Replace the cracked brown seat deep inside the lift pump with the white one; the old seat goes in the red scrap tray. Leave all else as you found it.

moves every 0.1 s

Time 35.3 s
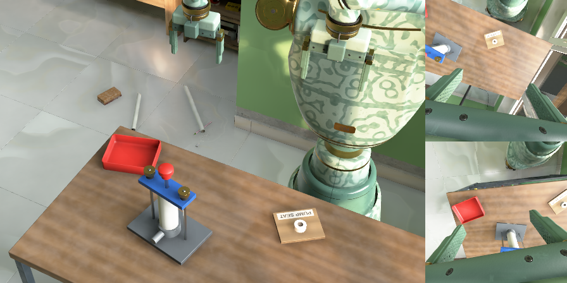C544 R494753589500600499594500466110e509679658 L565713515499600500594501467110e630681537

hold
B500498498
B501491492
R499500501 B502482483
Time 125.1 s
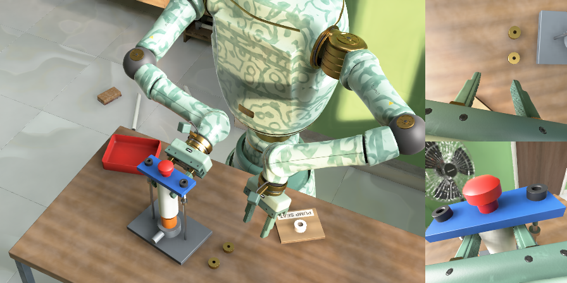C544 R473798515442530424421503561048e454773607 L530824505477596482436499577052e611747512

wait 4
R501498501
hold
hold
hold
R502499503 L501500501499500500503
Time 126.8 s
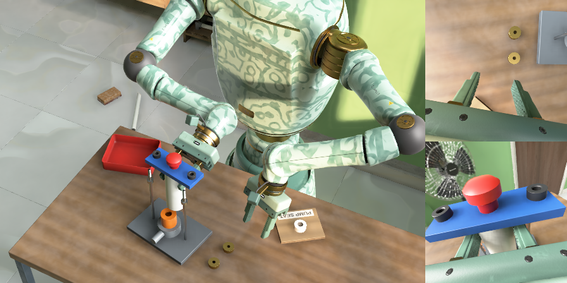C544 R478798521442530424421503561048e454775609 L530824505477596481436500577055e611747512

R505498508
R504498508
R504497509
R502496509
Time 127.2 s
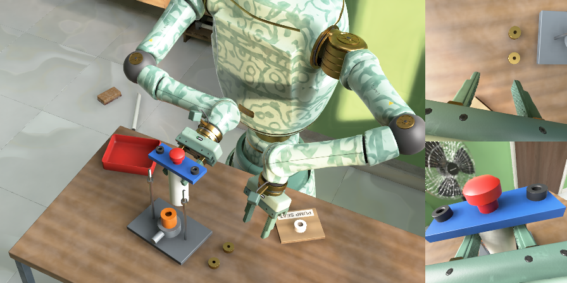C544 R480797525442530424421503561048e453777610 L530824505477596481436500577055e611747512

R500494509
R497493510
R495491511
R492489511
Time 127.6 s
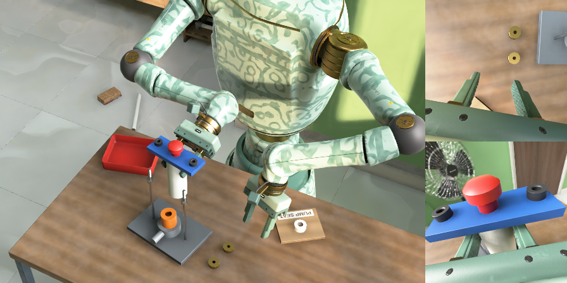C544 R479794529442530424421503561048e451778612 L530824505477596481436500577055e611747512

R488487511
R486485512
R484484513
R483482513
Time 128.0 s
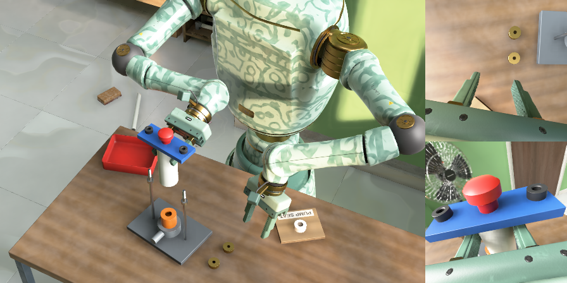C544 R473789534442530424421503561048e445776617 L530824505477596481436500577055e611747512

R483483513
R484483513e485490512
R484483513e485488512
R483482511
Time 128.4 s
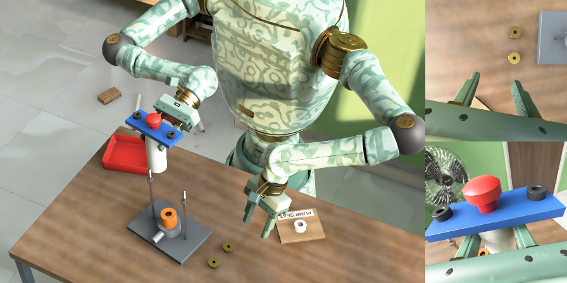C544 R465781540442530424421503561048e438772623 L530824505477596481436500577055e611748512

R483482510
R482481508
R483482507 L499499501
R485482505 L493498503498498502500
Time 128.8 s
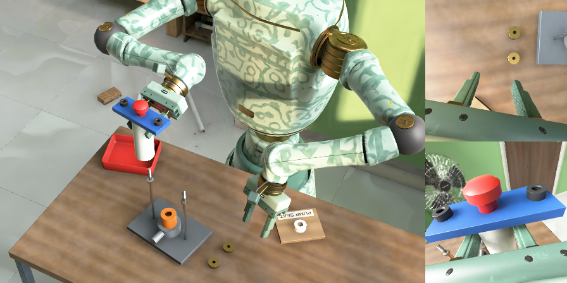C544 R457773543442530424421503561048e432767629 L530824505477595481435500576055e611748512

R486484503 L485498507497497503500
R486485502500501500500 L475497514496496503500
R487486501 L466495520495496503500e464497491
R487485501 L460495524495496504500e455497492
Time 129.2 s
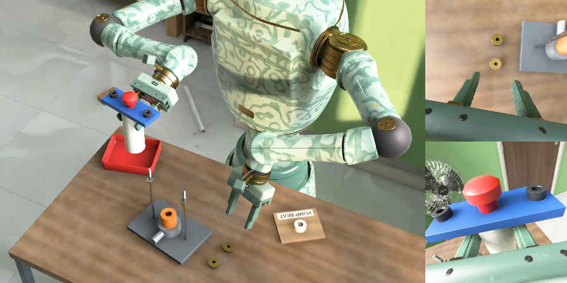C544 R451767544442530425421502562048e429762632 L518822511474593473431501573055e601747509

R488486502499500500500 L459495526496496504500e452499495
R489486502 L460495525496497504500e450500499
R489486501 L460495524496497504500
R489486501 L457495520496496504500
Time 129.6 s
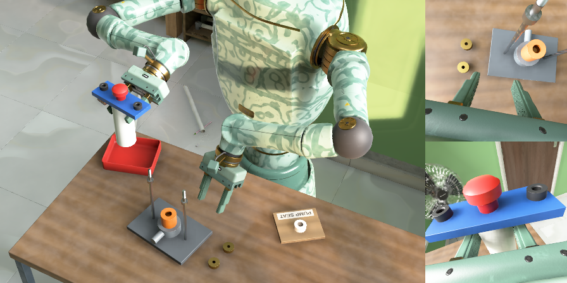C544 R446762544442530424421503562048e427758636 L500821522470589466427502568055e579747509

R488487501 L456496515496496504500
R490487501 L456496508495496505500
R492489502 L459495500495496506500
R495492502 L470495496496497505500
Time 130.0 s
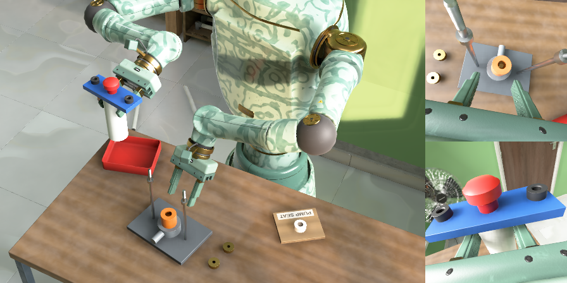C544 R442757545442529424421503562048e426755638 L481819524467585458423501564055e560749513

R497495501 L484497495496498504500
R499496500500500500500 L494499496
R500497500 L499499499499499501500
L500499500
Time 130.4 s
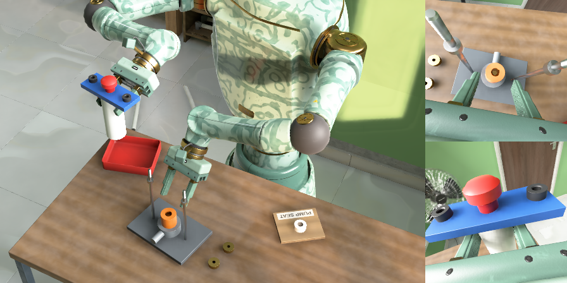C544 R441756544442530424421503562048e425754639 L478819523465582455421501562055e557749514

hold
hold
hold
L499508496
L497516493
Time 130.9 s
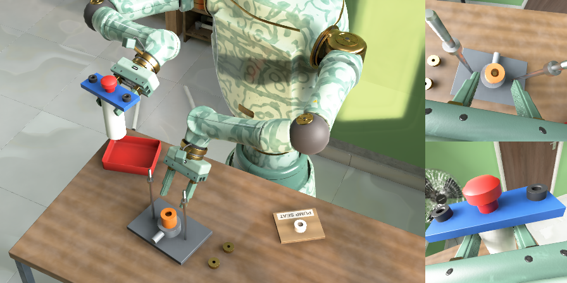C544 R441756544442530424421503562048e425755639 L478820522465582455421501562055e557750514

L495521491501501500500
L494522490e499513501
L495517492e497509502
L496510495
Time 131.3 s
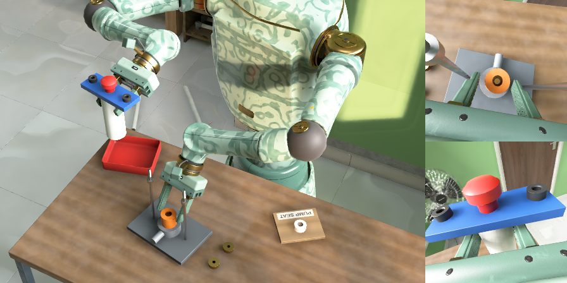C544 R441756544442530424421503562048e425755639 L475829518465583456422500563055e556756515

L498505498
L499502499
hold
hold
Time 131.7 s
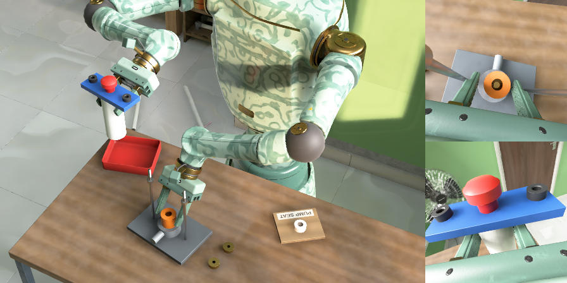C544 R441756544442530424421503562048e425755639 L474831517465583456422500563055e555757515

L501499501
hold
L501499500500500500482
hold
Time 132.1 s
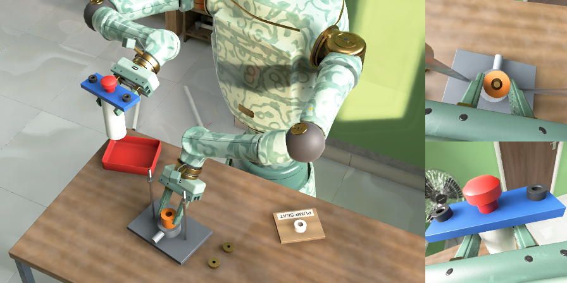C544 R441756544442530424421503562048e425755639 L475831517465583456422500563039e555757515

hold
L500499501
L500498501
L500492501500500501497
L501486500
L501481500
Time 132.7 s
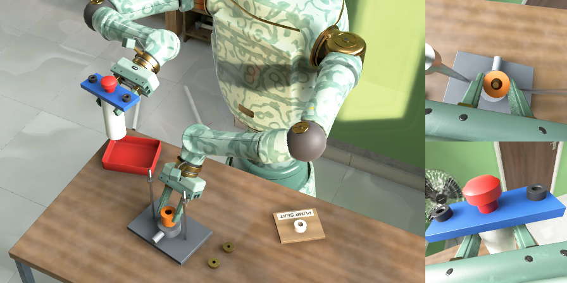C544 R441756544442530424421503562048e425755639 L475828517464582456422499563040e556755515

L502478503
L508480510
L516486519500499499500
L522491523500498499500
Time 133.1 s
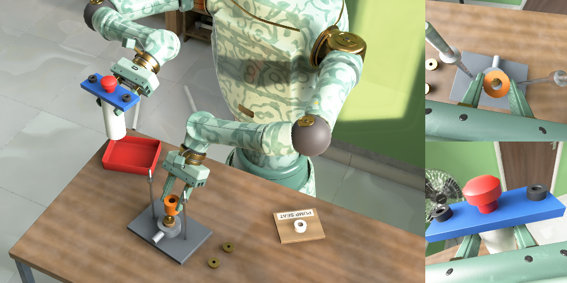C544 R441756544442530424421503562048e425755639 L478820521464583456422499562040e558750514

L527497524500496500500
L533509521500495500500
L537520517500494500500e503502499
L535530514500493499500e492493503
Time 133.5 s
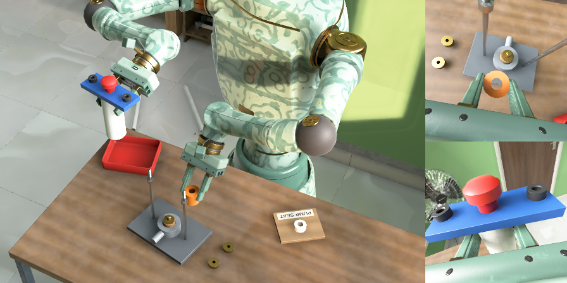C544 R441756544442530424421503562048e425755639 L492823530467582454418499557040e560749513

L528534510500494499500e479485509
L517532506500496499500e474487512
L507528502e477495511
L502520500500499500500e483499509
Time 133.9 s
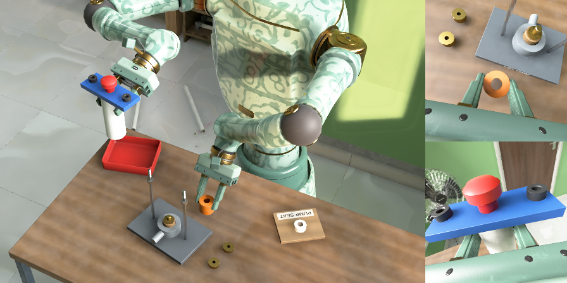C544 R441756544442530424421503562048e425755639 L499837533471582451414500552040e551745517

L501512501e489500506
L501506501e495501503
Le498500501
hold
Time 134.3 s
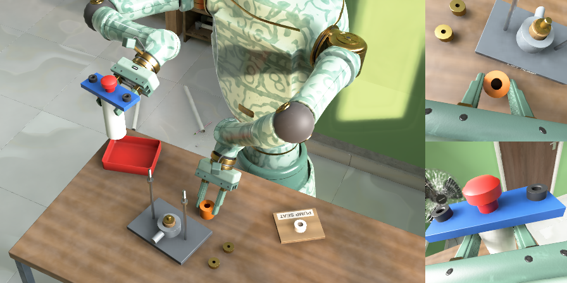C544 R441756544442530424421503562048e425755639 L499840533471582451414500551040e548745519

hold
hold
hold
L500501501500500500513
hold
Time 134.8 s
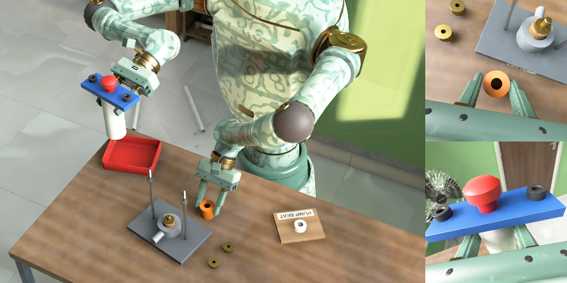C544 R441756544442530424421503562048e425755639 L499841533471582451414500551053e548745519

hold
L501499500
L502495502
L504489505
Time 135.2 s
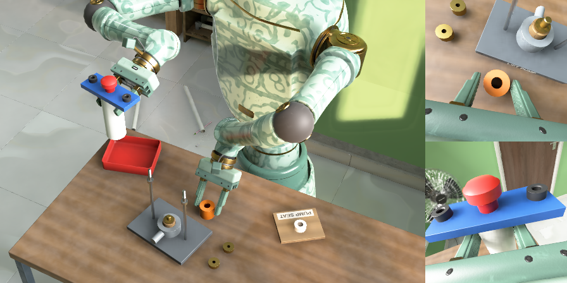C544 R441756544442530424421503562048e425755639 L500840533471582451414500551053e548745519

L505484509
L507481511
L502479509500501500500
L494478502500503500500
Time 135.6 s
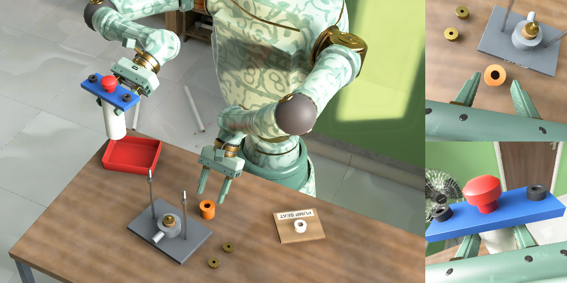C544 R441756544442530424421503562048e425755639 L501832537470582452414500552053e549739519

L482479493500504500500
L471481483500504500500e504485501
L464484476500504500500
L462486474500505500500
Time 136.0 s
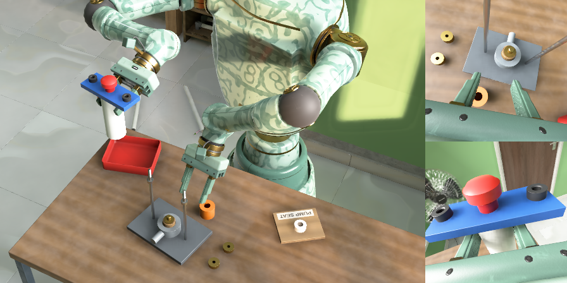C544 R441756544442530424421503562048e425754639 L488824529468583454418500558053e550734519

L467490477500505500500
L476493483500504500500
L486495491500503500500
L494497497
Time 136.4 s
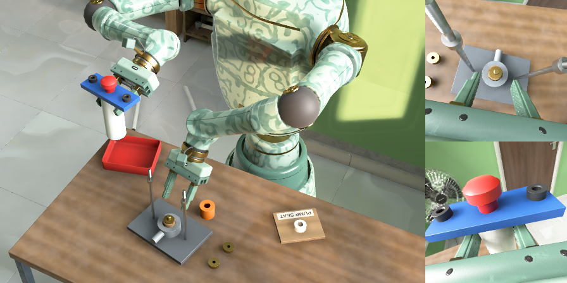C544 R441756544442530424421503562048e425754639 L479821523466583456421500562053e550734520

L499499499
hold
hold
hold
L498505497500500501473
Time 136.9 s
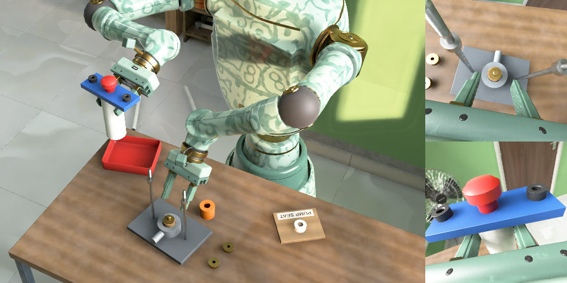C544 R441756544442530424421503562048e425754639 L478821522465583456421500562053e550734520

L495511493
L493515491
L493516491499500500500e492511502
L495513493
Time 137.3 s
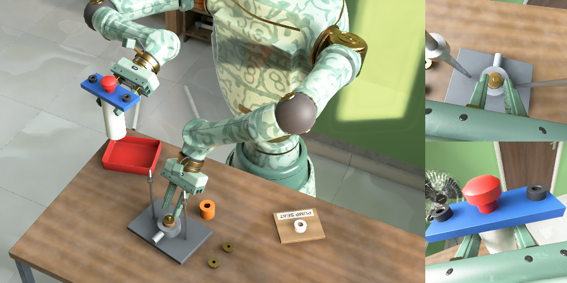C544 R441756544442530424421503562048e425755639 L476826519465583456421500562026e548739520

L497508496
L498504498
hold
L500500500
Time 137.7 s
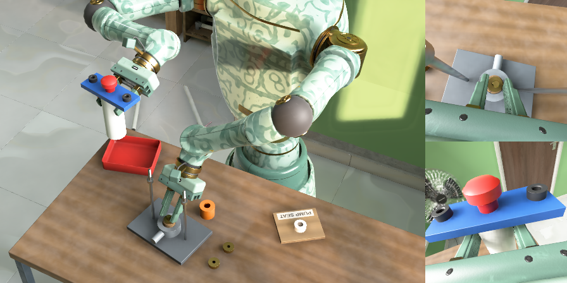C544 R441756544442530424421503562048e425755639 L474830518465582455421500562026e547741520

R500499501
hold
hold
L501499501500500500483
hold
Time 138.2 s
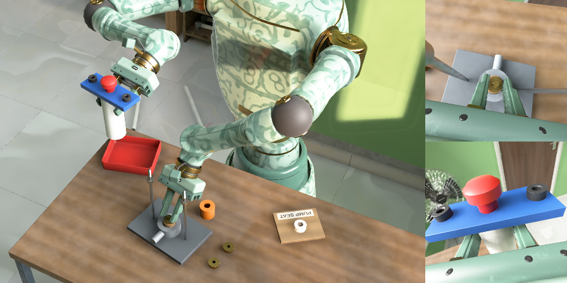C544 R441756544442530424421503562048e425755639 L474830518465582455421500562011e547741520

hold
hold
L500498500
L500490500500500500497
L502483502
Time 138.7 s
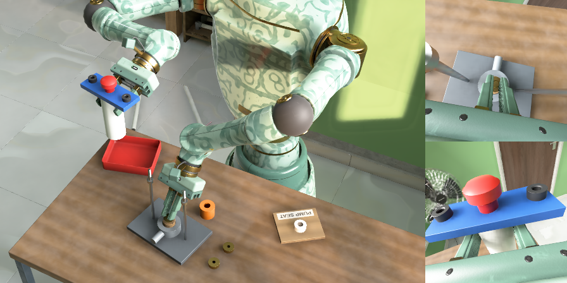C544 R441756544442530424421503562048e425755639 L474829517465582455421500562011e547740520

L508482510
L515485519
L522487523500498500500
L529491524500496500500e505485501
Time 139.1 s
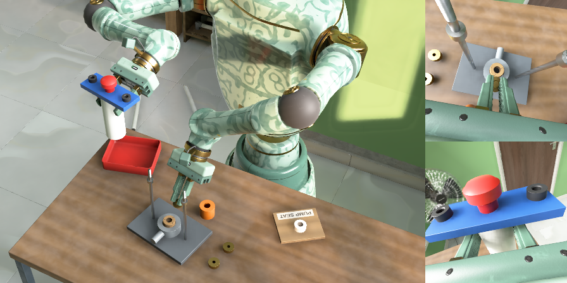C544 R441756544442530424421503562048e425755639 L482822525466582455420500560011e550734519

L536498522500495500500
L541504518500494500500
L536512513501493499500
L526516509501494499500
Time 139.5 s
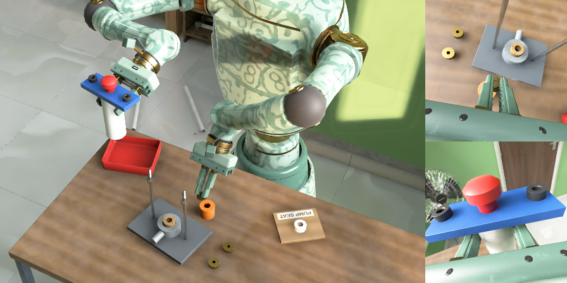C544 R441756544442530424421503562048e425754639 L497824532470583452415500553011e553733518

L515517505
L506514502500499500500
L502509501
hold
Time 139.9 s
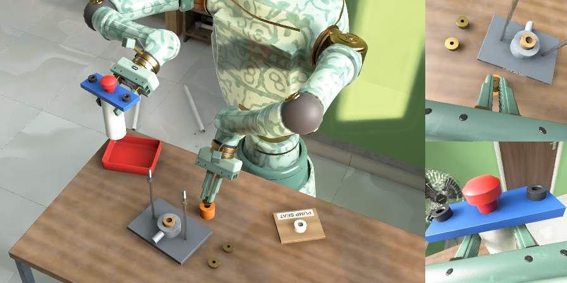C544 R441756544442530424421503562048e425754639 L500830533471583452414500552011e552737518

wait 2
L500500500
L500501500
L500502501e495500503
L500503501
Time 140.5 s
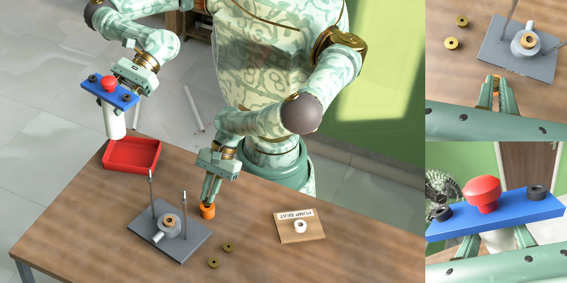C544 R441756544442530424421503562048e425755639 L500830533471583452414500552011e551737518

L500504501
L500504500
L501504500
L501503501
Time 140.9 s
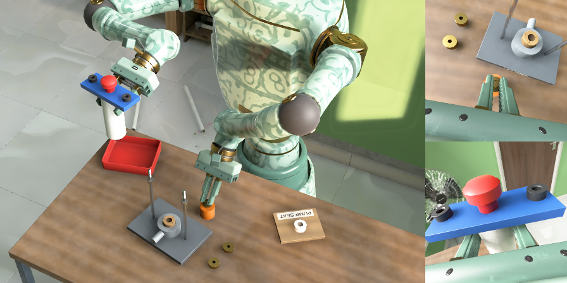C544 R441756544442530424421503562048e425755639 L499833533471583452414500552011e550739518

L500503501
L500504501
L501504500
L501504500
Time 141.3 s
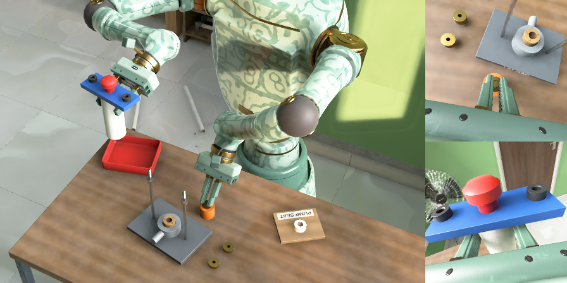C544 R441756545442530424421503562048e425755639 L499834533471583452414500552011e550740518

L501499500
hold
hold
hold
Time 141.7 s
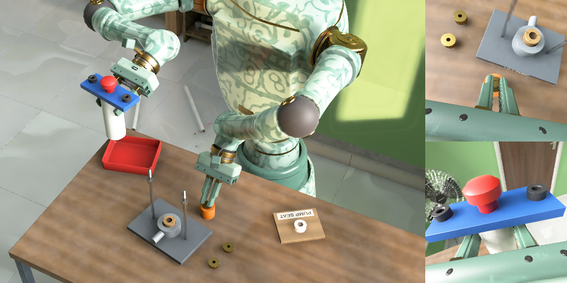C544 R441756544442530424421503562048e425755639 L499834533471583452414500552011e550740518

hold
hold
hold
L501500501500500500533
hold
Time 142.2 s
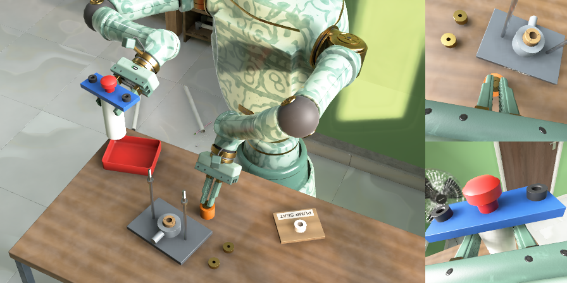C544 R441756544442530424421503562048e425755639 L500834533471583452414500552026e550740518

hold
L500499500
L502494503
L505485508
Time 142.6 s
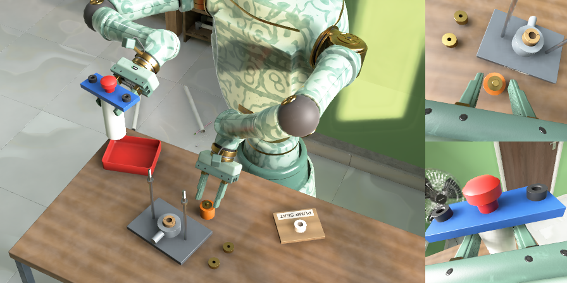C544 R441756544442530424421503562048e425755639 L500832534471583452414500552044e550739518

L501480508
L488483498499501500500
L475488488499503500500
L467491482500504500500
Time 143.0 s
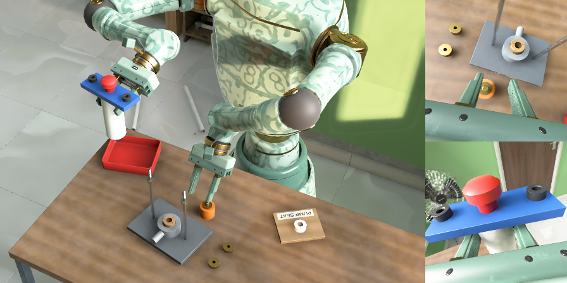C544 R441756545442530424421503562048e425755639 L493826532470582452416500554044e550735519

L466494480500504500500e498499501
L469496481500505501500e496500502
L474497484500506501500
L481498488500505500500
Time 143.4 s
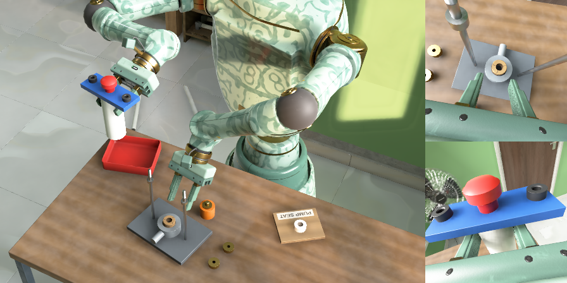C544 R441756544442530424421503562048e425755639 L480825524466583455420500560044e549736520

L489499492
L496499497499501501500
hold
hold
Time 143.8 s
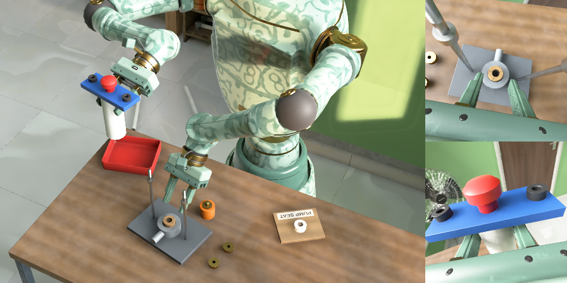C544 R441756545442530424421503562048e425755639 L478824522465582455421500561044e549736520

L498506497501500500500
L495513494
L494516492
L494516491500501500500
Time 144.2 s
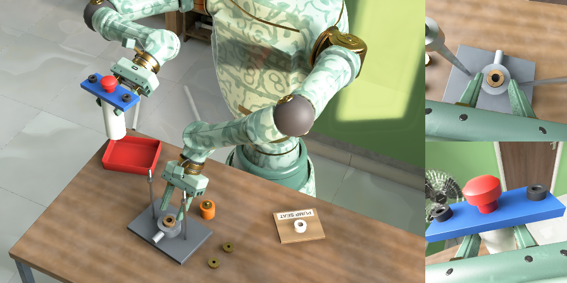C544 R441756544442530424421503562048e425755639 L476830519465583456421500562044e548740519

L495513493
L497509495
L498504498
hold
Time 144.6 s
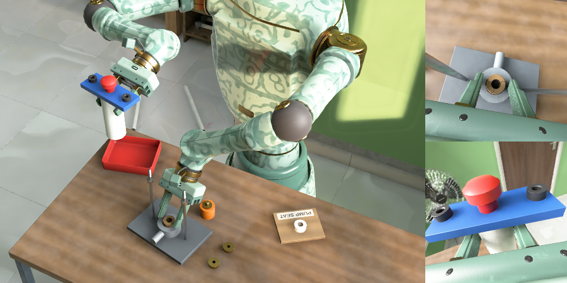C544 R441756544442530424421503562048e425755639 L474834517465583456422500562044e547744519

hold
L501500500
hold
hold
L500499501500500500484
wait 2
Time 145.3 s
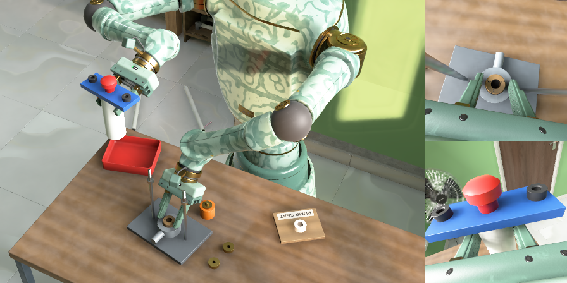C544 R441756544442530424421503562048e425755639 L474834517465583456422500562044e547745520

hold
hold
hold
L501498500
L501490500500500500496
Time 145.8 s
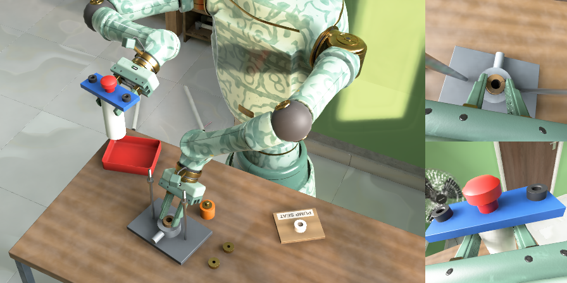C544 R441756544442530424421503562048e425755639 L475833517465583456422500562031e547744519

L502483502
L509482511e503482501
L515484520
L515485527500505499500
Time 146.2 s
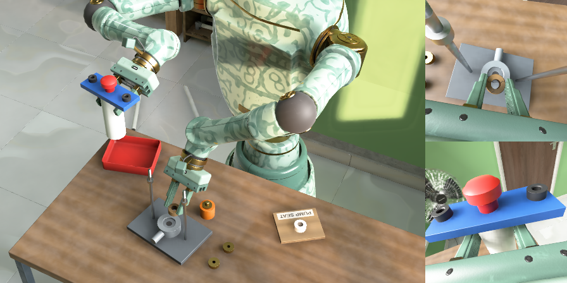C544 R441756545442530424421503562048e425755639 L479826523465583457422500563031e549738519

L510488530501510498500
L501489535502514497500
L491490539502517497500
L483491543502518498500e484491512
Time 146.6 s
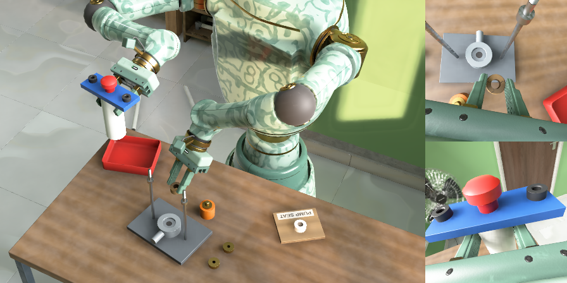C544 R441756544442530424421503562048e425755639 L479822536460585465436501576031e548733521

L477492545501518499500
L473494546501517499500
L471496546501517499500
L469496545501518500500
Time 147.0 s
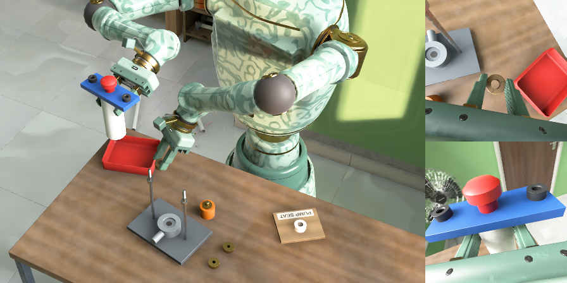C544 R441756544442530424421503562048e425754639 L465819559454586479461501592031e537732529

L469497544501518501500e477506519
L469499543501517502500e478506520
L469501542501518502500e478510521
L471504538500518503500e481511520
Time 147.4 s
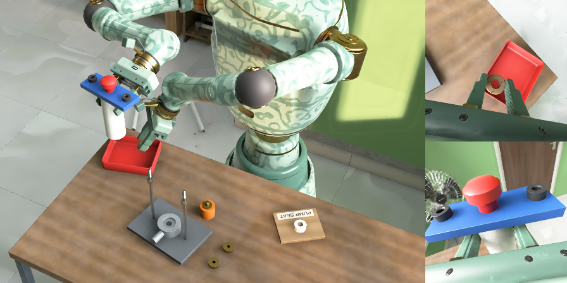C544 R441756544442530424421503562048e425755639 L452820577449586494487500599031e527735538

L474509534500518504500
L481514526500517504500
L487518519500516504500
L493518510500511503500
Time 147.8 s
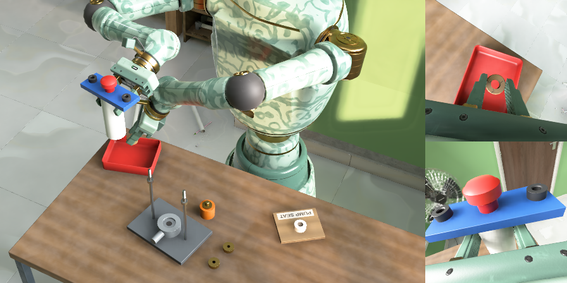C544 R441756544442530424421503562048e425755639 L444826588444583506511500599031e522743544

L498516503500505501500
L500510500
hold
hold
hold
